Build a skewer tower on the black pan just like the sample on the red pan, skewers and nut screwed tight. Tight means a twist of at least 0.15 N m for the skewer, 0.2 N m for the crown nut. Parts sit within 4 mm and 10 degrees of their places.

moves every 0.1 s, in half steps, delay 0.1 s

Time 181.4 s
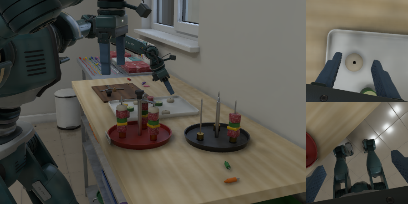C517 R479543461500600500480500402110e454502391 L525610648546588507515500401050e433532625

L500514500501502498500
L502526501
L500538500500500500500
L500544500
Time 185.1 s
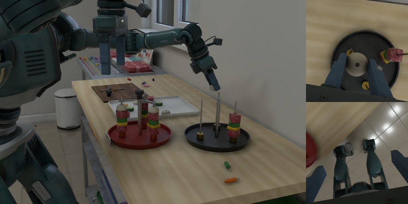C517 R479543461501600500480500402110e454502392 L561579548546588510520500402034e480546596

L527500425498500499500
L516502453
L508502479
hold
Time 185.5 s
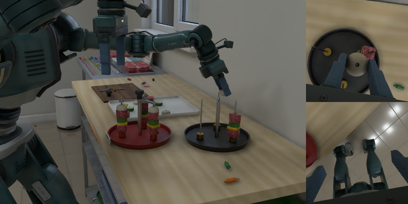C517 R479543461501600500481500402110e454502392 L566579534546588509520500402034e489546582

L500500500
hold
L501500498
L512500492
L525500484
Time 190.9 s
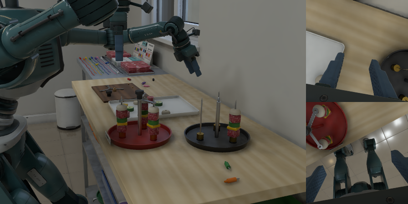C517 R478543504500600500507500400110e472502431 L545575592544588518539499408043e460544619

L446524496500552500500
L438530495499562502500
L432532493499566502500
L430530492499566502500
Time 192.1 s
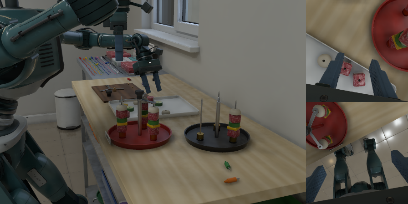C517 R478543504500600501507500400110e472502431 L502594588526588461416501446043e423548645

L425532499499566502500
L425534499499568502500
L427536500499568502500
L433536502500566500500
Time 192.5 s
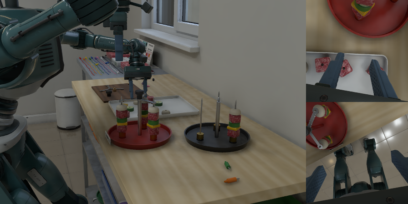C517 R478543504500600500507500400110e472502431 L486601588503588453400500492043e417548647

L444536502500558500500
L454534502499548502500
L470526501499534502500
L484516502500520500500
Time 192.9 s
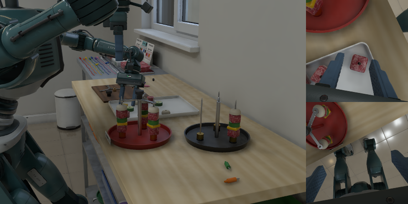C517 R478543504500600500507500400110e472502431 L475609588485588456405500532043e417550647

L493508502500508500500
L498502499500502500500
L500500500
hold
hold
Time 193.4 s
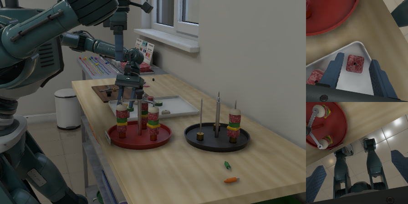C517 R478543504500600500507500400110e472502431 L474610589482588457407500538043e417551646

L500506500500498500500
L499514502500494500500
L499526502
L500534500
L502530501
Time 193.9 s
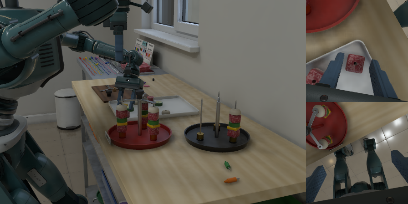C517 R478543504500600500507500400110e472502431 L474613589483588456406500535043e416552646

L502520501
L500510500
hold
hold
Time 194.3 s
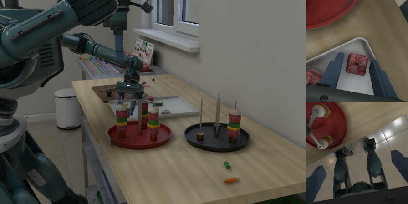C517 R478543504500600500507500400110e472502431 L474618589484588456406500535043e417553646

L500500500500500500484
hold
hold
hold
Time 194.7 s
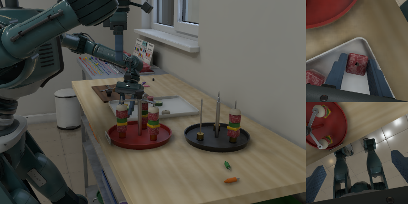C517 R478543504500600500507500400110e472502431 L474618589484588456406500535032e417553646

hold
hold
L500484500
L501466498
L508448497500496500500e502476505
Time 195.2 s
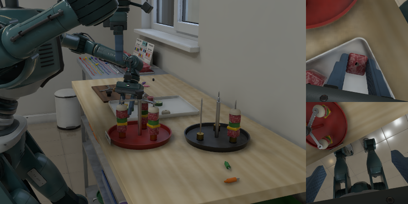C517 R478543504500600500507500400110e472502431 L474616589483588456406500535030e417552646

L518440492500488500500e505478504
L543444484500474500500
L568456475500460500500
L586460467500450500500
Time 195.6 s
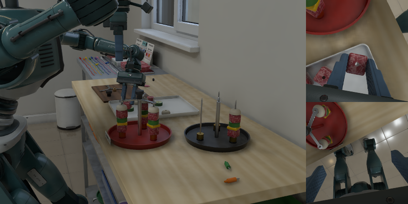C517 R478543504500600500507500400110e472502431 L478605587488588455403500526030e418549646

L595460464500444500500
L597460465501442498500
L597460465501442498500
L597458467501442498500
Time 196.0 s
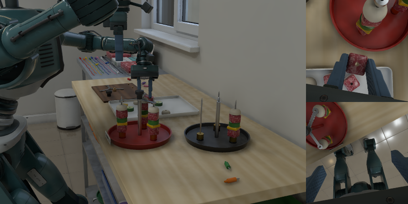C517 R478543504500600500507500400110e472502431 L498597580506588454401500486030e429551642

L597458467501440498500
L597460467501440498500
L596460468500442500500
L596462468500442500500
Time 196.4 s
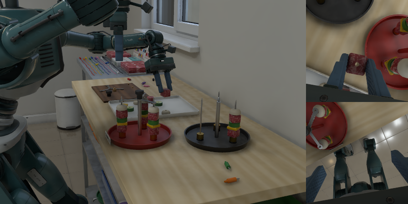C517 R478543504500600500507500400110e472502431 L518588572525588461416500446030e442551635

L595464470501440498500
L595466470501440498500
L595470470501442498500
L588478472501448498500
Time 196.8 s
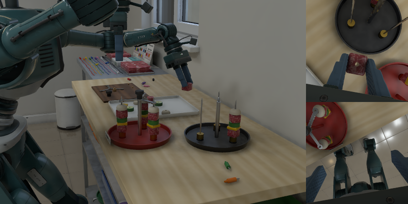C517 R478543504500600500507500400110e472502431 L539579566539588474447499415030e457548622

L576486476501454498500
L556492483501466498500
L534498490501478498500
L516500498
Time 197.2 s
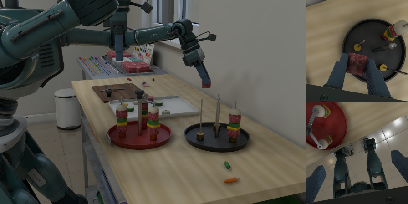C517 R478543504500600500507500400110e472502431 L555576560546588488477499403030e468544606

L504500500500496500500
hold
hold
L511502494
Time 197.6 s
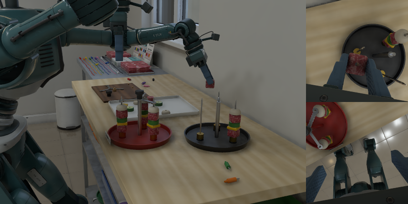C517 R478543504500600500507500400110e472502431 L557576560546588491482499402030e469543604

L524504488
L536502480
L538502478
L525510484
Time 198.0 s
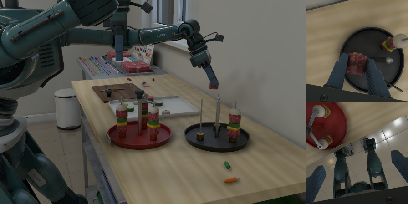C517 R478543504500600500507500400110e472502431 L562576556546588491482499402030e472541595

L511518494
L503524499
L500526500
L500538500
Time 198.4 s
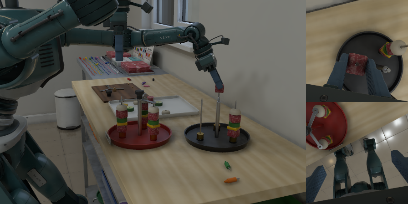C517 R478543504500600500507500400110e472502431 L565580555546588491482499402030e473543593

L500552500
L498566499
L500568500
L500570500
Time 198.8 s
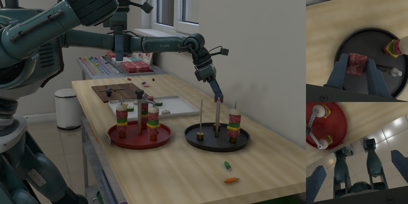C517 R478543504500600500507500400110e472502431 L565590555546588491482499402030e472547593

L499570497
L498566499
L500558500
L500542500
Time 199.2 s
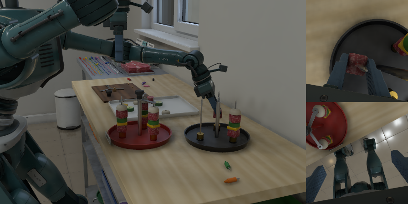C517 R478543504500600500507500400110e472502431 L565605555546588491482499402030e471554591

L501524498
L500510500
hold
hold
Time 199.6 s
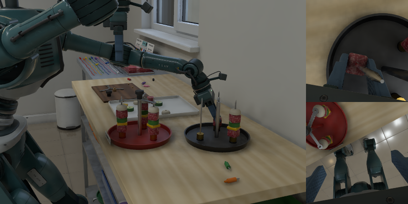C517 R478543504500600500507500400110e472502431 L565611555547588491482499402030e471557590

hold
L500502500500500500512
hold
hold
hold
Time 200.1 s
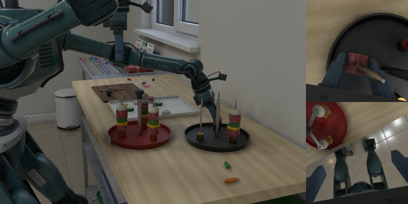C517 R478543504500600500507500400110e472502431 L565612555547588491482499402042e471557590

L498496499
L497484501
L495466502
L490438503
